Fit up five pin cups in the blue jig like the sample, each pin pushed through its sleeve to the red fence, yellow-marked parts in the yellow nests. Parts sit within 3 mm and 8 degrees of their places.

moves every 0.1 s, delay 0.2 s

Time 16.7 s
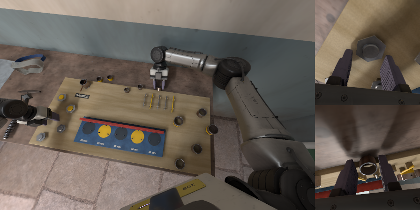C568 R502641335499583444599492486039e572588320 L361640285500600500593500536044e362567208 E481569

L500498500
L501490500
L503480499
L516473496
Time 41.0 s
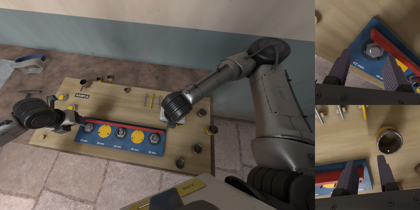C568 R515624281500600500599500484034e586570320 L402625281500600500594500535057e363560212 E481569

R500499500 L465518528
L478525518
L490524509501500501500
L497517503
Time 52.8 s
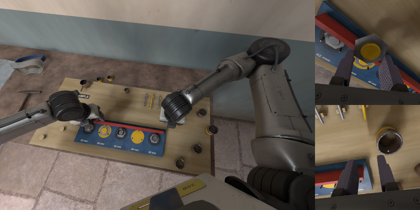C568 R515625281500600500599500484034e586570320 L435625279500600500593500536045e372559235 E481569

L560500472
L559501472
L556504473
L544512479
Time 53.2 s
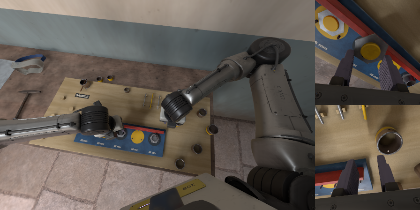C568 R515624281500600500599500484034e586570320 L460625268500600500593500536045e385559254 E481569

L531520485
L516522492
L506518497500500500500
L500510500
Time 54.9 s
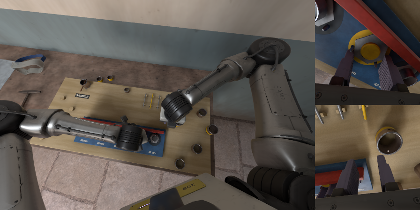C568 R515625281500600500599500484034e586570320 L477639259500600500593500536045e399572266 E481569

hold
L500501500500500500510
L500501500500500500506
hold
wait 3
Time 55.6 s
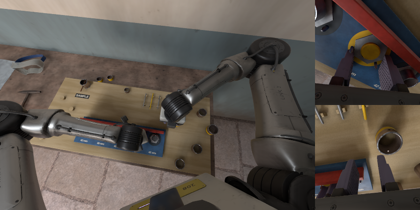C568 R515625281500600500599500484034e586570320 L477639259500600500593500536049e399572266 E481569

L499495500
L499485500
L498473507500502500500
L494465518500506500500
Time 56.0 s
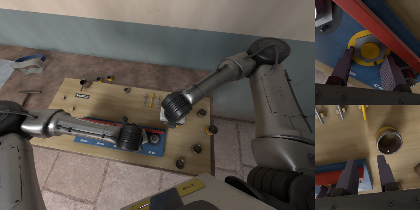C568 R515625281500600500599500484034e586570320 L477638259500600500593500536051e398570266 E481569

L488469535500510500500
L482484552500512500500
L480496563500513500500e493491493
L479501566500513500500e497495497
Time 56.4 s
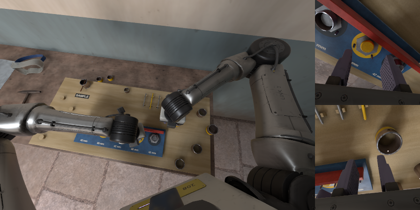C568 R515625281500600500599500484034e586570320 L474625269500600500597500526051e394560262 E481569

L478503566500513500500e501500501
L477507566500513500500e504506504
L478508565501513500500e509508508
L479509564501513500500e513510511
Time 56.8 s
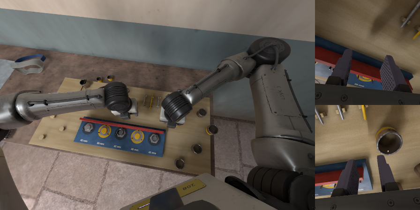C568 R515625281500600500599500484034e586570320 L465626297500600499600500508051e394560263 E481569

L481509558501512501500e516510513
L484512549501510501500e517512513
L489514534501508500500e513511510
L495517518
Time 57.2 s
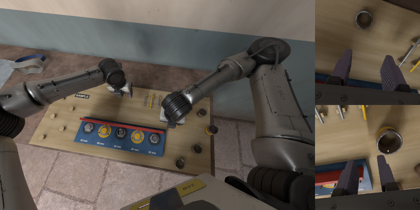C568 R515625281500600500599500484034e586570320 L456630322500600499599500490051e400564267 E481569

L499514506501502501500
hold
L500502500
L499500500500500500500
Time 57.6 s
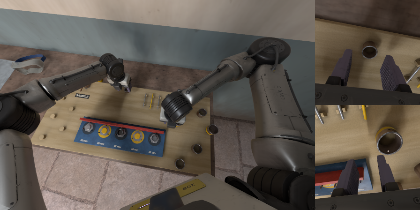C568 R515624281500600500599500484034e586570320 L454635329500600500599500484051e403567269 E481569

hold
L500500500
L502503501500500500488
L503509503
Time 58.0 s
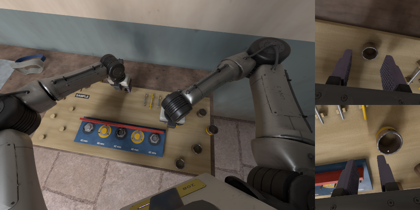C568 R515625281500600500599500484034e586570320 L454635329500600500599500484051e403567269 E481569

L503512503
L502512502
L501508501
L500504500
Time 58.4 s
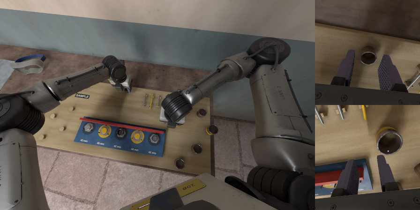C568 R515625281500600500599500484034e586570320 L455638330500600500599500484039e404570270 E481569

hold
hold
L500500500500500500461
hold
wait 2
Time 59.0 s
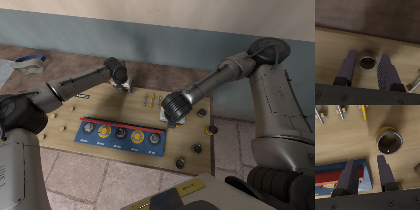C568 R515625281500600500599500484034e586570320 L455640330500600500599500484039e404570270 E481569

hold
hold
L500495500
L500485500
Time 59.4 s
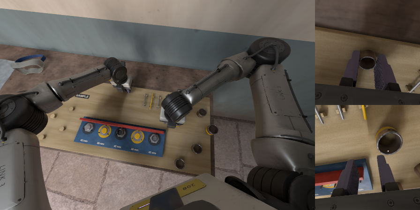C568 R515625281500600500599500484034e586570320 L455640330500600500599500484028e404570270 E481569

L496473495
L488465485e482477488
L477468472e469477477
L466479458e458484465
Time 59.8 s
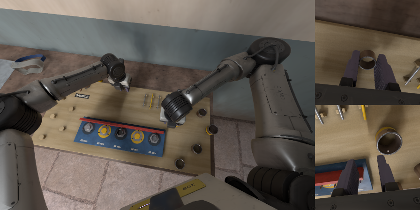C568 R515624281500600500599500484034e586570320 L453630327500600501599500484028e400565267 E481569

L460489449e454490457
L458493446e455491451
L458493446e458492447
L458495446
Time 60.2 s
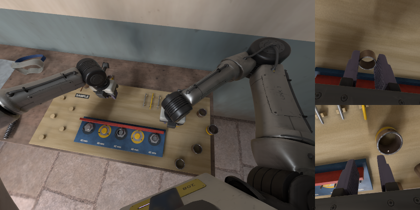C568 R515624281500600500599500484034e586570320 L438623308500600501599500484028e382558251 E481569

L458496447499500500500
L459500448
L464506455
L473516465499500500500
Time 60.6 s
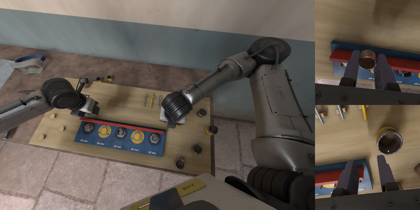C568 R515624281500600500599500484034e586570320 L421621286500600501599500484028e368558226 E481569

L483522478e492509475
L492521490e497507490
L497514497e499503498
L500506500
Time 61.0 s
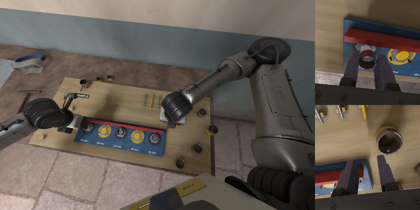C568 R515624281500600500599500484034e586570320 L413629276500600500599500484028e363562214 E481569

L500501501
L500501500
hold
L500501500
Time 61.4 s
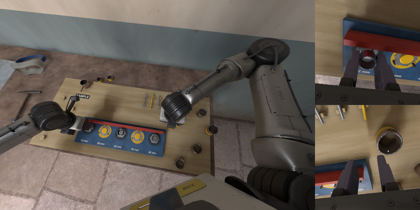C568 R515625281500600500599500484034e586570320 L412631276500600500599500484028e363563214 E481569

L500504500
L500506500
L500506500
L499505500
L499506500
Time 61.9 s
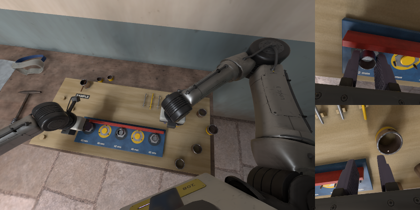C568 R515625281500600500599500484034e586570320 L412633276500600500599500484028e363564215 E481569

L500506500
L500506500
L500504500
hold
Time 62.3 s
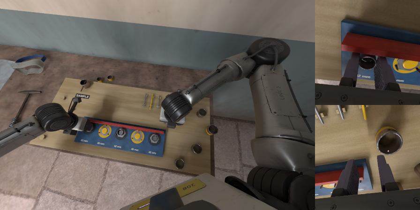C568 R515625281500600500599500484034e586570320 L412635276500600500599500484028e364565215 E481569

hold
L500501500500499500515
hold
hold
hold
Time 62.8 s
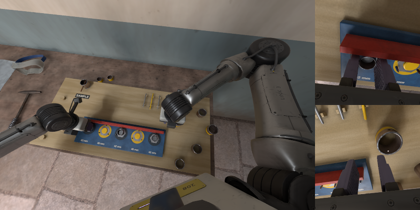C568 R515625281500600500599500484034e586570320 L412636276500600500599500485028e364565215 E481569

hold
hold
hold
hold
